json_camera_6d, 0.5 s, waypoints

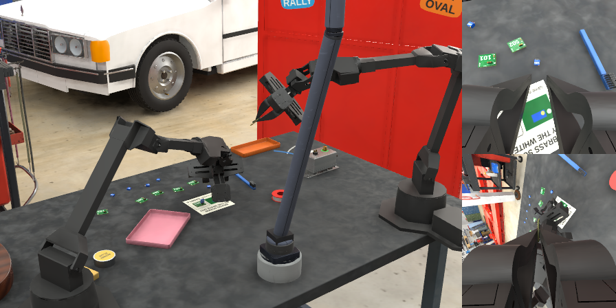R 73 -93 1631, -66 54 52, 63 77 0, 1. L -53 79 1781, -11 45 88, 98 -8 16, 20. Camera 783, -1 -93 -38
{"right": {"position": [0.073, -0.093, 1.631], "rotation": [0.399, -0.331, 0.855, 0.633, 0.774, 0.004], "gripper": 0.001}, "left": {"position": [-0.053, 0.079, 1.781], "rotation": [-0.143, -0.888, 0.438, 0.983, -0.077, 0.164], "gripper": 0.020}}

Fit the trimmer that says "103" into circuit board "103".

{"right": {"position": [0.073, -0.093, 1.631], "rotation": [0.399, -0.332, 0.855, 0.633, 0.774, 0.006], "gripper": 0.000}, "left": {"position": [-0.064, 0.093, 1.827], "rotation": [-0.125, -0.891, 0.437, 0.987, -0.065, 0.149], "gripper": 0.020}}
